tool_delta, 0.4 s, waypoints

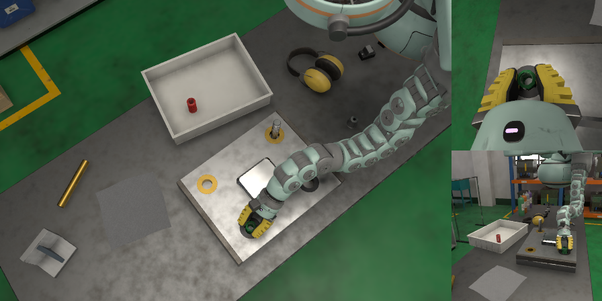R 44 1137 229, -52 64 -57, -73 1 68, 25. Camera 1159, -2 93 37, 100 2 0

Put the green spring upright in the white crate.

R508500505499484500482
